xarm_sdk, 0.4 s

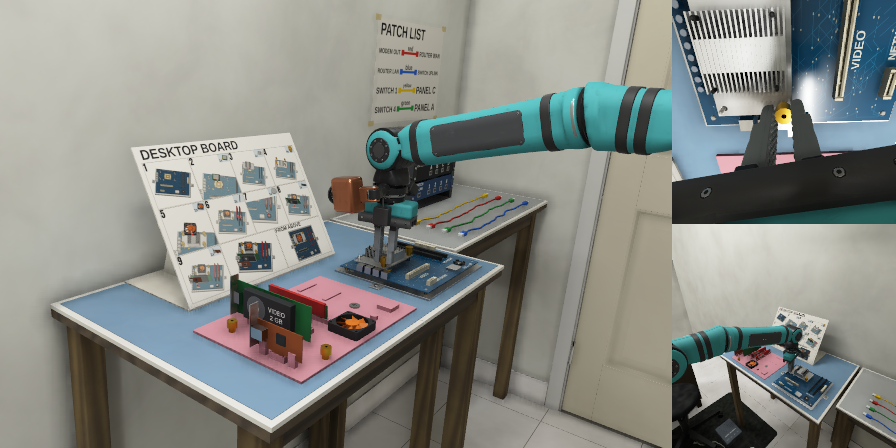R 856 -107 850, 0 0 -100, -98 -17 0, 15. Base. Camera 331 849 1225, 54 -79 -28, -82 -57 6
arm.set_servo_cartesian([856.4, -106.6, 849.5, 179.7, 0.1, -80.0])
arm.set_gripper_position(114)
base.move(0.0, 0.0, 0.0)

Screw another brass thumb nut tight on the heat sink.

arm.set_servo_cartesian([856.3, -106.9, 849.0, 180.2, 0.0, -142.4])
arm.set_gripper_position(0)
base.move(0.1, -0.1, 0.0)
